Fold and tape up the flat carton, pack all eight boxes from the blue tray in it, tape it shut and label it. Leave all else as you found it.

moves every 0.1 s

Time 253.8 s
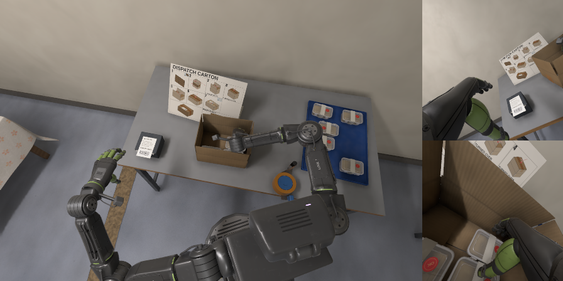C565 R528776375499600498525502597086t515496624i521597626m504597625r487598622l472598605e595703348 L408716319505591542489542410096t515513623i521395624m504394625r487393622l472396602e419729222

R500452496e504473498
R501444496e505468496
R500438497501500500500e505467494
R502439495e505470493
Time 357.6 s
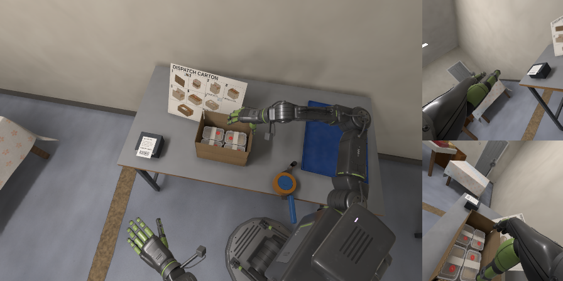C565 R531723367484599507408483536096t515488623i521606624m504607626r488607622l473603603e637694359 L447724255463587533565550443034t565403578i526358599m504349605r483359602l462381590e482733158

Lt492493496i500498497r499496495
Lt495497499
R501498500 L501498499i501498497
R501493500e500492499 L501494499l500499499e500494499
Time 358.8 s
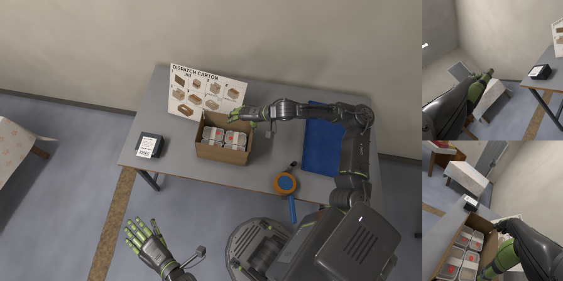C565 R531719367484599507408483536096t515488623i521606624m504607626r488607622l473603603e637690359 L447720255463587534565550443029t557397574i527359600m504346602r482355597l461381590e483729158

Lt498499500l499497496
B502503495
B505510486
Lt501500500 B509518475
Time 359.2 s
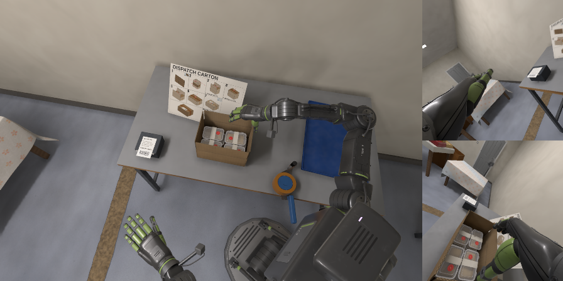C565 R533719368484598507409483538096t515488623i521606624m504607626r488607622l473603603e637690357 L446719258464587534563550441028t556396574i527359600m504346602r482355597l461380589e479729159

B514525465
B518532456
R497499499 Lt499500500 B521538447
Lt498499500 B525543439
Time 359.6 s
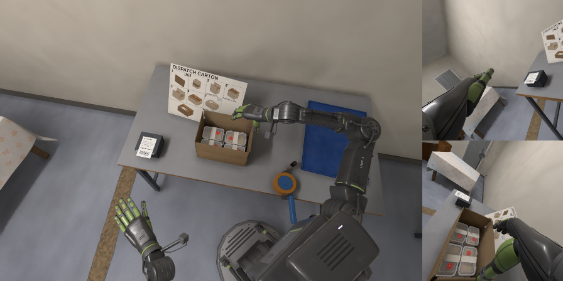C565 R536719369486599509416483551096t515488623i521606624m504607626r488607622l473603603e638689345 L434720273469587539554550432029t558397574i527359600m504346602r482355597l461380589e456729169

B528547433
Lt499500500 B530551427
B532553424
Lt500500499 B533554422
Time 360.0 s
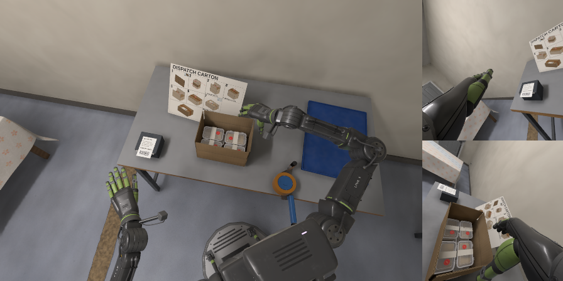C565 R541719371488599512429483568096t515488623i521606624m504607626r488607622l473603603e636690325 L421720299479587545538550422029t556396574i527359600m504346602r482355597l460380589e421729193

Lt500499500 B533555421
B533555421
B533553423
Lt500500501 B531550427
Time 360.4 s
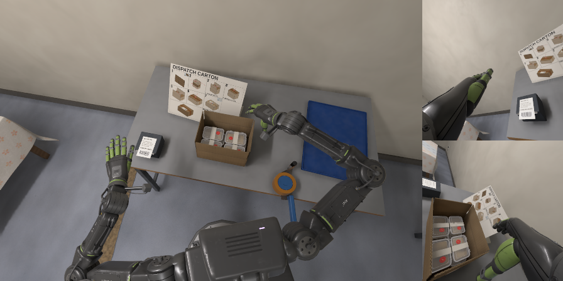C565 R547719371491599515447483583096t515488623i521606624m504607626r488607622l473603603e629690305 L413720330490587549519550415028t556396574i527359600m504346602r482355597l460380589e389729227

B528547432
Lt501501500 B525543438
B522538446
Lt498499500 B518532455
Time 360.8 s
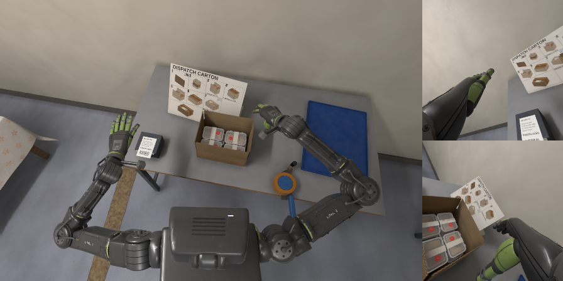C565 R552719371494599516463483591096t515488623i521606624m504607626r488607622l473603603e620690289 L413720354499587550503550413030t558397574i527359600m504346602r482355597l460380589e369729259

B514526464
Lt499499500 B510518474
B506511485
hold
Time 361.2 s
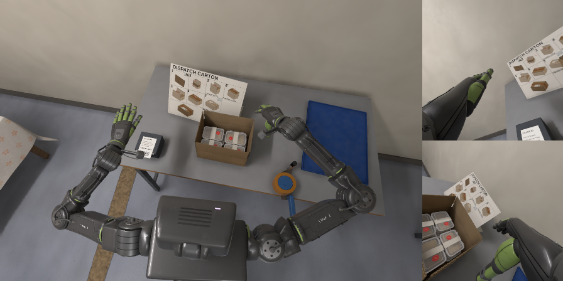C565 R554719371495599516469483594096t515488623i521606624m504607626r488607622l473603603e616690283 L414720363502587550497550413028t556396574i527359600m504346602r482355597l460380589e363729274

Lt499500500
Lt501500500
Lt499500500
hold
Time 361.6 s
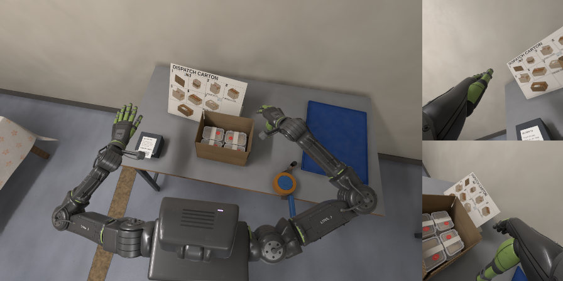C565 R555719370495599516469483593096t515488623i521606624m504607626r488607622l473603603e615690283 L415720363502587550497550413028t556396574i527359600m504346602r482355597l460380588e363729274

Lt499500500
Ll500498497
hold
hold
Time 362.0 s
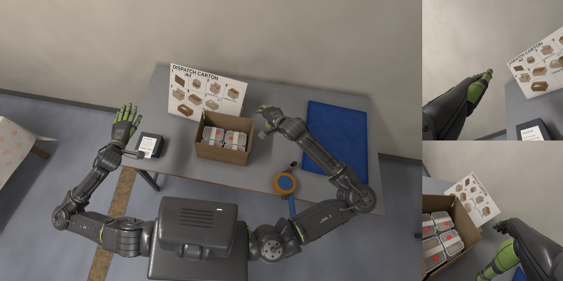C565 R554719370495599516469483593096t515488623i521606624m504607626r488607622l473603603e615690284 L415720363502587550497550413028t555396574i527359600m504346602r482355597l461380589e363729274

hold
hold
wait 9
R503515500498490502500 L508512507497515503500
R506530501497481504500 L515524515494530506500
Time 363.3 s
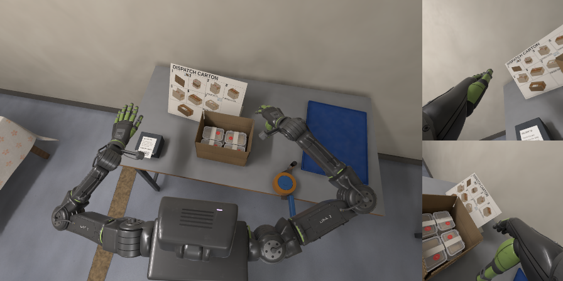C565 R555722370493599515463484592096t515488623i521606624m504607626r488607622l473603603e616691283 L416722364505588548489548413029t555396574i527359600m504346602r482355597l461380588e363729273

R507535502497478505500 L518529519493534506500
R505531502497478505500 L518528520494535506500
R498525504498477503500 L518528520494535506500
R491520505499476500500 L518528519494535506500
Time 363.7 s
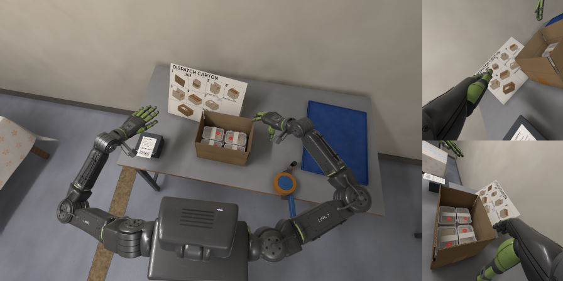C565 R556735372483598506436484575096t515488623i521606624m504607626r488607622l473603603e616698285 L424735372516593532442535427029t555396574i527359600m504346602r482355597l461379588e366731282

R482513506499475496500 L519528519494535506500
R476508506500474492500e478498534 L520528519494535506500
R471505507501474491500 L521529519494536506500
R469505508501474491500 L523529518494535506500
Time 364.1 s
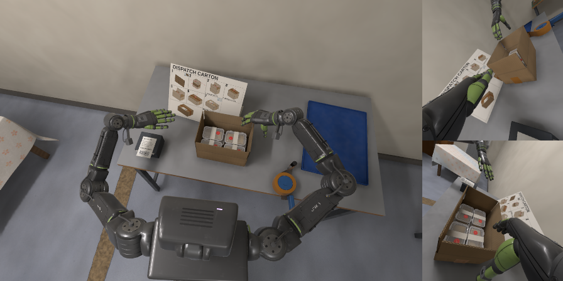C565 R546740375491600500411492546096t515488623i521606624m504607626r488607622l473603603e607699299 L433749380519597513409522465029t555396574i527359600m504346602r482355597l461379588e381735302

R474508506501478492500 L526524515495531506500
R482513504501483494500 L529519509496526506500
R491521501501491497500 L535511500498515504500
R497526498501497499500 L537504494
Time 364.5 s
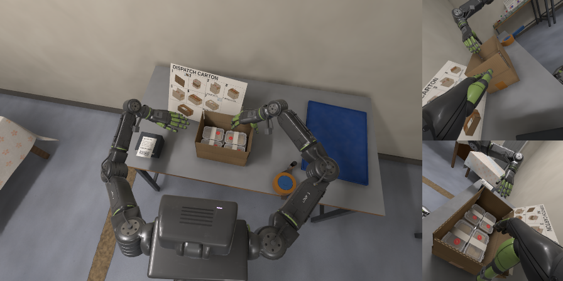C565 R538747378500600500402500521096t515488623i521606624m504607626r488607622l473603603e598701309 L446758384514599500401514500029t555396574i527358600m504346602r482355597l461379588e398732318

R500517497 L524501494500500500500
hold
hold
hold
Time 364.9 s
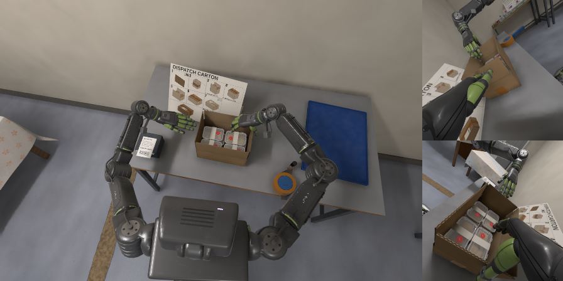C565 R538751377500600501402500521096t515488623i521606624m504607626r488607622l473603603e598703309 L452758383514599500401514501029t555396574i527358600m504346602r482355597l461379588e400734318

hold
hold
R500499499
hold
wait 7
